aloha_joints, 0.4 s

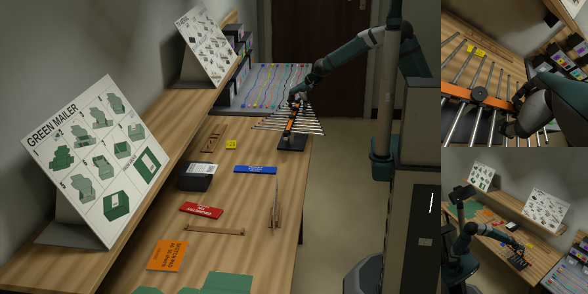R joints -62 20 106 17 0, 316 513 160, 0 0 -100, 47 88 0, 30, tips 15 15 124, 16 76 125, 7 43 74. Torso joints 518. Base. Camera -1736 335 1025, 86 23 -45, 22 -97 -7
[-1.081, 0.350, 1.853, 0.291, -0.002, 0.31, 0.015, 0.015, 0.124, 0.016, 0.076, 0.125, 0.007, 0.043, 0.074, 0.518, 0.000, 0.000, 0.000]

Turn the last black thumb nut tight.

[-1.040, 0.366, 1.830, 0.299, -0.004, 0.34, 0.015, 0.015, 0.124, 0.014, 0.081, 0.126, 0.007, 0.043, 0.074, 0.518, 0.000, 0.000, 0.000]
